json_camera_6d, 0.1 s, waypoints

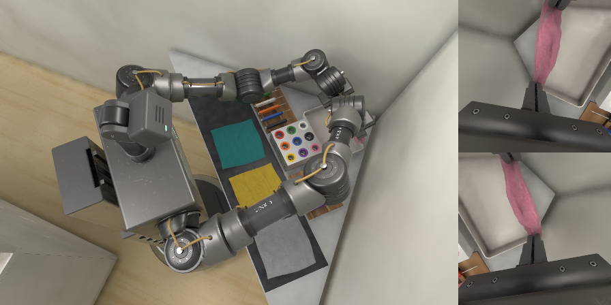R 462 -74 1095, 46 16 88, 81 -48 -33, 2. L 412 -190 1143, 45 16 88, -81 49 33, 2. Base. Camera 1969, -6 -35 -93
{"right": {"position": [0.462, -0.074, 1.095], "rotation": [-0.369, -0.862, 0.348, 0.809, -0.482, -0.335], "gripper": 0.002}, "left": {"position": [0.412, -0.190, 1.143], "rotation": [0.372, 0.860, -0.350, -0.809, 0.485, 0.331], "gripper": 0.002}, "base": [0.000, 0.000, 0.000]}

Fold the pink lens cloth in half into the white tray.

{"right": {"position": [0.462, -0.074, 1.095], "rotation": [-0.369, -0.862, 0.348, 0.812, -0.481, -0.330], "gripper": 0.005}, "left": {"position": [0.413, -0.190, 1.142], "rotation": [0.369, 0.863, -0.345, -0.815, 0.479, 0.326], "gripper": 0.004}, "base": [0.000, 0.000, 0.000]}
